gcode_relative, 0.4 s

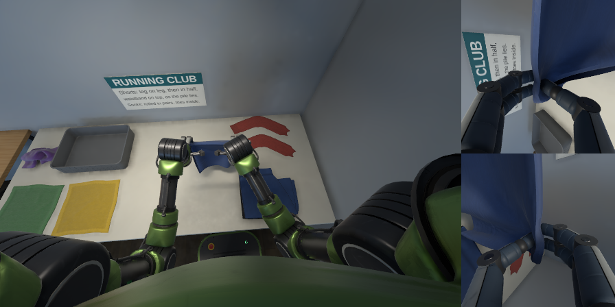R 525 -75 1095, 81 -7 -59, 59 -6 81, 1, tips 0 -8 142, 12 10 145, -12 10 145. L 545 132 1094, 81 -8 -59, -58 6 -81, 2, tips 0 10 142, 12 -10 145, -12 -10 145. Base. Camera 99 -7 1781, 48 -5 -87, -11 -99 0

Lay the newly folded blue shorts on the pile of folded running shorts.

T1 G91 G1 X2.9 Y-56.2 Z4.4 A0.1 B-0.5 C0.2 S0.0
T2 G91 G1 X1.3 Y-56.7 Z4.6 A0.1 B-0.4 C0.6 S0.0
